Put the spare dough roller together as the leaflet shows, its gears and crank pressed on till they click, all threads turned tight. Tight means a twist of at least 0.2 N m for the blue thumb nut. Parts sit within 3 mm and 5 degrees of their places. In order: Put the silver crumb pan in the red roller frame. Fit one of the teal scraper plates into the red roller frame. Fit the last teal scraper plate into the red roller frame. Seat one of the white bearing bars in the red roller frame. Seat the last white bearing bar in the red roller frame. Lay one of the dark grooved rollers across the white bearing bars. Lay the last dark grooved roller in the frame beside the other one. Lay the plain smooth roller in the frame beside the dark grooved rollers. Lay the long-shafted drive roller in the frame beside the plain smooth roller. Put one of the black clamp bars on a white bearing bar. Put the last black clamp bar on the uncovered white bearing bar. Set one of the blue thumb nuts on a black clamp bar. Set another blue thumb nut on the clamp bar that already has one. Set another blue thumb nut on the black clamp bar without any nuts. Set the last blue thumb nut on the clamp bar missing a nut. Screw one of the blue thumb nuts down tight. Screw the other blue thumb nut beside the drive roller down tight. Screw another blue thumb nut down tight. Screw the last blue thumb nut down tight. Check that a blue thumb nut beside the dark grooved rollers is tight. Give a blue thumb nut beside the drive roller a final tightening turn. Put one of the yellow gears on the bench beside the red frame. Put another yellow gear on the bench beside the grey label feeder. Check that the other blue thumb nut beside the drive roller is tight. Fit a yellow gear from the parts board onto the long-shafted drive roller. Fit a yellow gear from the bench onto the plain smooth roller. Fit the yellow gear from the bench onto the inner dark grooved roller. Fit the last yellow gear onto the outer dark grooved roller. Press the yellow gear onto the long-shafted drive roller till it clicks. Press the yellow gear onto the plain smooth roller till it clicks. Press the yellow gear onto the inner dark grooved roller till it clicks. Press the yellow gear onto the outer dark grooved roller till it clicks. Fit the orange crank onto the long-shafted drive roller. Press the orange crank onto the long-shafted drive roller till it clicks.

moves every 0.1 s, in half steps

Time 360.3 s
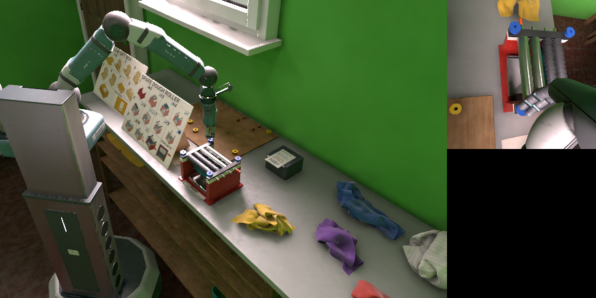C536 R492705573507580560490560421081t515500625i521595625m504594625e412599558

R474500496500374500500
R476500491500374500500
R480500486500374500500
R484500481500374500500
R487500478500374500500
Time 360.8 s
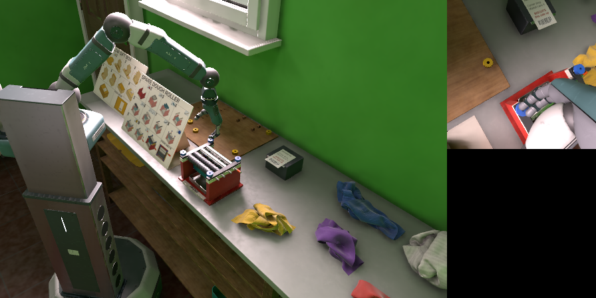C536 R484705570449580533567560457080t515500625i521594625m504594625e413600557

R492500476500374500500
R497500475500374500500
R506498474500374500500
R509500476500374500500
R514500480500374500500
